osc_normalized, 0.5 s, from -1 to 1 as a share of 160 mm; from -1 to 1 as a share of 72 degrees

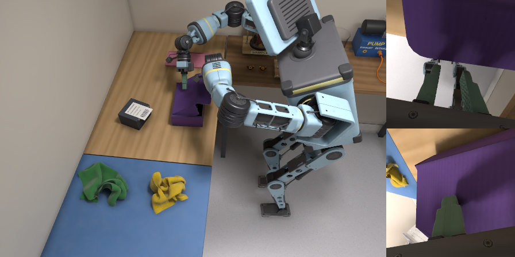R 587 -85 132, -3 67 -74, -17 -73 -66, 0. L 430 -9 145, -9 1 -100, -10 -99 0, 30. Base. Camera 448 1000 1207, 6 -61 -79, -100 -6 -3

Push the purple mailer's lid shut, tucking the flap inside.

[0.000, 0.000, 0.000, 0.000, 0.000, 0.000, 0.99, -0.003, -0.015, 0.012, 0.004, 0.030, 0.000, 0.45, 0.000, 0.000, 0.000]
